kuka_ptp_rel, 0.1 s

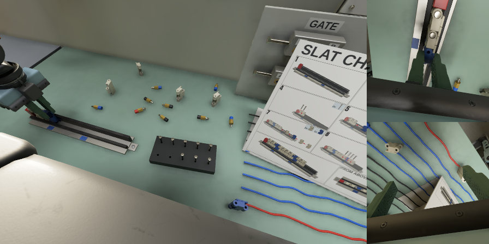R joints -7 79 59 107 88 -115 -51, 337 -575 156, 1 1 -100, -86 51 0, 110. L joints 101 97 -77 115 91 -87 -72, 358 512 58, 0 0 -100, 100 -2 0, 13. Torso joints 393. Base. Head 17 54. Camera 188 20 437, 56 17 -81, 30 -95 0

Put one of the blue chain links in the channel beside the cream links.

R: PTP_REL {A1 0.01, A2 -0.05, A3 0.03, A4 0.00, A5 -0.02, A6 -0.03, A7 -0.04}
L: PTP_REL {A1 0.01, A2 0.03, A3 0.01, A4 -0.22, A5 0.39, A6 0.02, A7 -0.29}
L: GRIP(26.2)
